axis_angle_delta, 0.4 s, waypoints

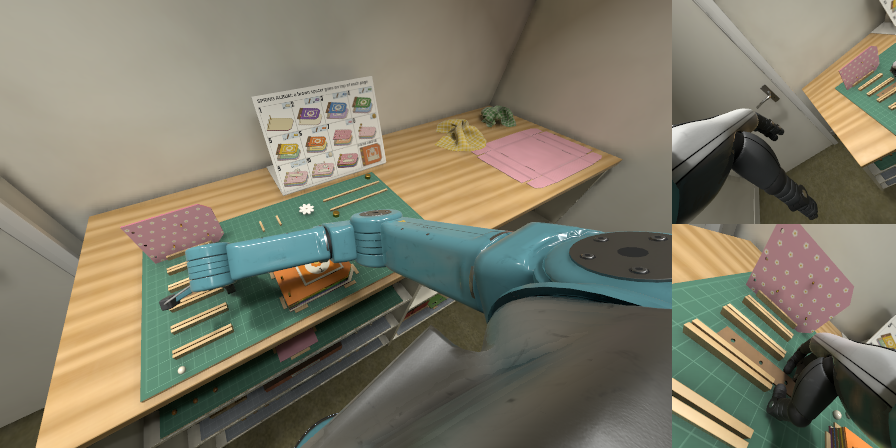R 531 -22 4, 0 0 -100, 98 -20 0, 9, tips 17 30 106, 18 65 107, 6 43 73. L 361 417 363, 0 0 -100, -100 0 0, 96, tips 15 12 123, 21 -106 124, 4 -106 125. Base. Head -37 47. Camera 139 -48 522, 54 -41 -73, -60 -80 0

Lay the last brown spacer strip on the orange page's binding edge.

right position: -0.1 0.0 1.0; rotation: -0.19 0.96 0.20 0.2; gripper: 0.0; thumb: 0.0 0.7 -0.3; index: 0.1 -0.8 -0.3; middle: 0.0 0.0 -0.4
left position: 0.0 0.0 0.0
base: 0.0 0.0 0.0
